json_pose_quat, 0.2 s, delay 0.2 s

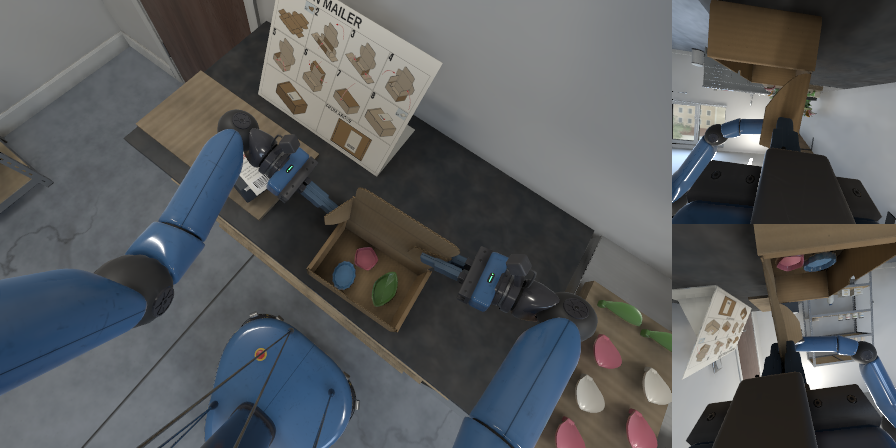R 536 -55 175, -9 93 -34, -99 -12 -6, 9. L 498 154 160, 6 -94 -34, 100 4 5, 0. Base. Camera 310 27 726, 28 16 -95, 62 -78 5
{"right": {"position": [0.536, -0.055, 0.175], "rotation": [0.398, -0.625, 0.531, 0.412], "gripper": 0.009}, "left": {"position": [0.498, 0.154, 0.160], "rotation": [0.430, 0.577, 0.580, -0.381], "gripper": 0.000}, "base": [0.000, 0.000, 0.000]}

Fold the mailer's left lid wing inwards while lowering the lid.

{"right": {"position": [0.524, -0.053, 0.171], "rotation": [0.437, -0.644, 0.510, 0.366], "gripper": 0.000}, "left": {"position": [0.473, 0.125, 0.152], "rotation": [0.464, 0.607, 0.548, -0.340]}}
